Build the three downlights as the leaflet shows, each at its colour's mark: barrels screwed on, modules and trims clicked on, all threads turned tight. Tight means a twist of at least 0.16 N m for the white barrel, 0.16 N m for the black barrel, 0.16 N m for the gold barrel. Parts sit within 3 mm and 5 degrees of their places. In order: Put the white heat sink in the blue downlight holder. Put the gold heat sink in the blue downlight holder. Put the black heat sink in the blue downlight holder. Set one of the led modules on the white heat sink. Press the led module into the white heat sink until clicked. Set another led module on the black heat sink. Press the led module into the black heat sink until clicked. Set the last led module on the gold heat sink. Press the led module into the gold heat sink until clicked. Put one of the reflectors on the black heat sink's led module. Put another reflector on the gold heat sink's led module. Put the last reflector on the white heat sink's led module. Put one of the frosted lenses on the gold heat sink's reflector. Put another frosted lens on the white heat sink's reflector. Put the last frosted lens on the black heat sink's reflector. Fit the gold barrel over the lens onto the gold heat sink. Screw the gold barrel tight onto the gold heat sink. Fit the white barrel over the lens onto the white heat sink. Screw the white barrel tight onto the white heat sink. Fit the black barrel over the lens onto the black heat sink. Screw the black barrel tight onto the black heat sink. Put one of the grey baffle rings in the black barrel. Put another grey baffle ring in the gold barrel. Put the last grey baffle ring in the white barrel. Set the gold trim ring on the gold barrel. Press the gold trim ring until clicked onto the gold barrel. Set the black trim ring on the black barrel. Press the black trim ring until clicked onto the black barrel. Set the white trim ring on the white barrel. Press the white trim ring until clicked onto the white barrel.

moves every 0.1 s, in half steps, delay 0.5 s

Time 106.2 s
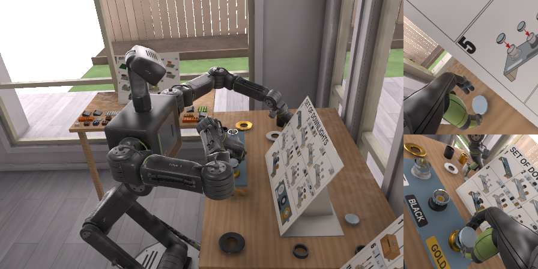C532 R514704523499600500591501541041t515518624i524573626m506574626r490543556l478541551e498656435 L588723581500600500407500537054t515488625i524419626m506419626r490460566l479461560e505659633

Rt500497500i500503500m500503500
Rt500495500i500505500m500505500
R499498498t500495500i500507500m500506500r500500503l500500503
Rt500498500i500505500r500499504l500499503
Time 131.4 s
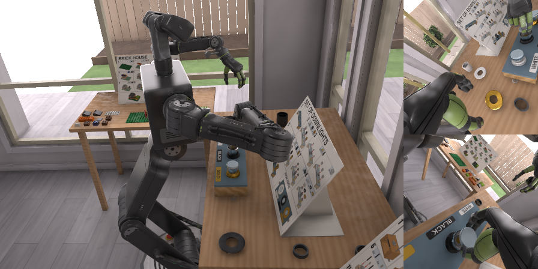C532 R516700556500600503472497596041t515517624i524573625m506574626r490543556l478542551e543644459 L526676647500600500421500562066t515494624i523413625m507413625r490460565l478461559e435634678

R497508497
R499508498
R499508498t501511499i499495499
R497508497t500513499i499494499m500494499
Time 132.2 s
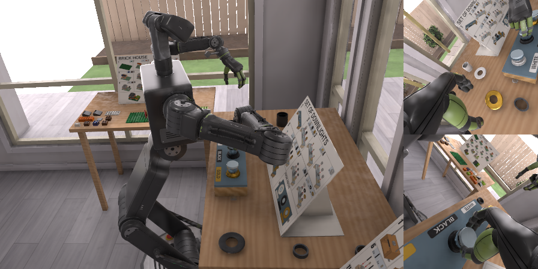C532 R516704556500600503472497596041t516517624i524573625m506574626r490543556l478542551e542647459 L526676647500600500421500562066t515494624i523413625m507413625r490460565l478461559e435634678

Rt500496500i500505500m500505500
Ri500505500m500505500
Rt500500499r500499504l500499501
Rt500501500i500502500l501498505
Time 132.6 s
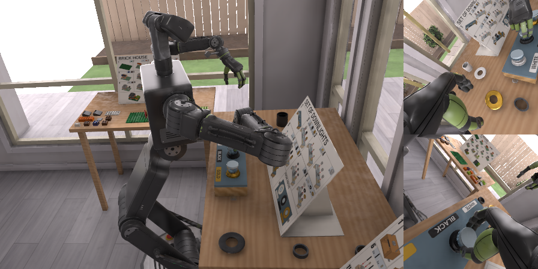C532 R516706555500600503472497596042t515516624i524573625m506574626r490543556l478542551e542648459 L526676647500600500421500562066t515494624i523413625m507413625r490460565l478461559e435634678

Rr500497504l500499504
Rr500499505l500499503
Rr500499505l501498503
Rl501499503
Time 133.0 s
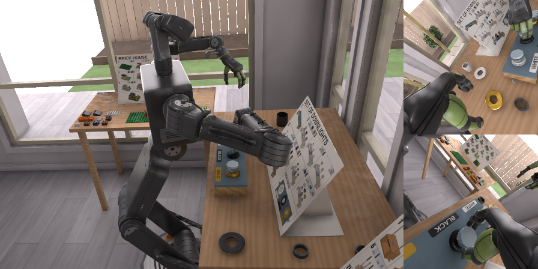C532 R516706555500600503472497596052t515512624i524579625m506580626r490543556l478542551e542648459 L526676647500600500421500562066t515494624i523413625m507413625r490460565l478461559e435634678

Rr500500502
R499492498t500493500i500507500m500507500r500500501l500500501 L505498496
R499478498l500500501 L520504493500498500500
R505458496497502500500l500500501 L541514489500496500500
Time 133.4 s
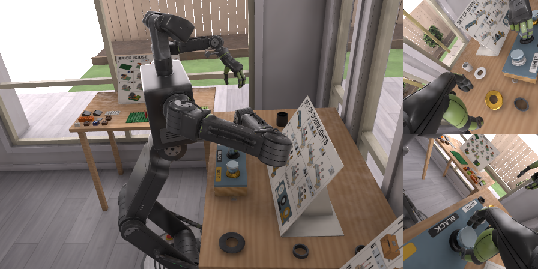C532 R516706555500600503472497596052t515513624i524580625m506580626r490540562l478540555e542648459 L526676647500600500421500562066t515494624i523413625m507413625r490460565l478461559e435634678

R519438491497506500500 L565526483500490500500
R537424484498512501500 L587534478500484500500
R556416476498520501500 L603538475502478499500
R573414468498528501500e482444460 L610540471502474499500
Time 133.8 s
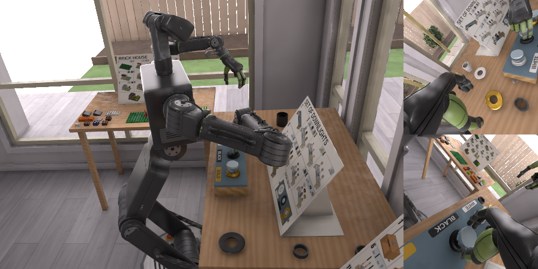C532 R516705555500600503472497596058t515510625i524583625m506584626r490540565l479539558e542647459 L527676647500600500421500562066t515494624i523413625m507413625r490460565l478461559e437634679

R583416465498534501500 L613542471502470499500
R588420464497536500500 L613542471502468499500
R591426464497538500500 L611542473500466497500e606502464
R593426464500538500500e482470479 L610542474500466497500
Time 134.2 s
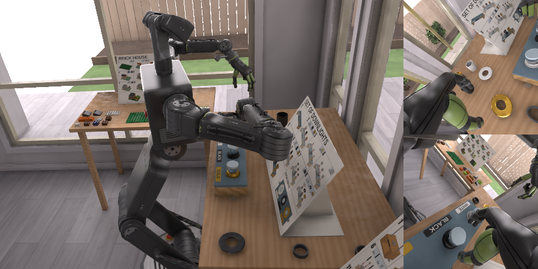C532 R522691553500600502478498598065t515507624i524587625m506587626r490540566l478539559e541638454 L542682644499600499416500555066t515494624i523413625m507413625r490460565l478461559e454632679

R592428463500538500500e485468486 L611538475503468497500
R594428461499536498500 L612538474503468497500
R594432461500534500500 L612544474500470497500
R592432463500532500500 L610542474500474497500
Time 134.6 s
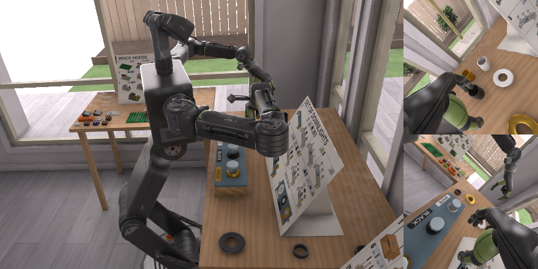C532 R541674546500600500503500600065t515507624i524587625m506587626r490540566l478539559e536629446 L567692638499600499406499535066t515494624i523413625m507413625r490460565l478461559e478632674

R585436466499526498500 L598538476500478497500
R571446473499518498500 L582530479500484497500
R550460481499510498500 L559522486502490499500
R529474488 L537512491
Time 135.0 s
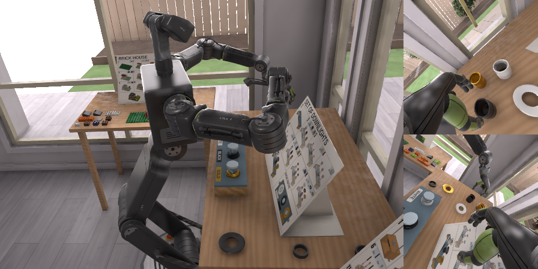C532 R561659539500600500530500595065t515507624i524587625m506587626r490540566l478539559e533623444 L591702633499600500401499513066t515494624i523413625m507413625r490460565l478461559e500635661

Re502490506 L514504498
hold
R496498501
hold
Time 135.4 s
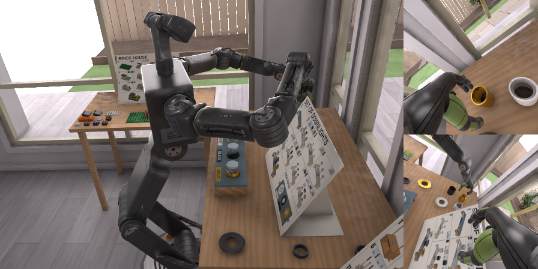C532 R579647532499600500546500589065t515507624i524587625m506587626r490540566l478539559e535619447 L611710628499600500400499499066t515494624i523413625m507413625r490460565l478461559e515643643

hold
hold
R498498501
R497498503 L494496500
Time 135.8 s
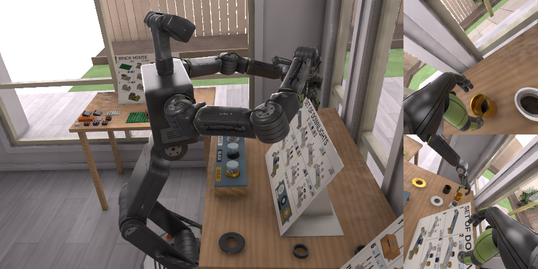C532 R582645531500600500547500588065t515507624i524587625m506587626r490540566l478539559e535618447 L615711628500600500400500498066t515494624i523413625m507413625r490460565l478461559e517644640

hold
hold
hold
L496512501
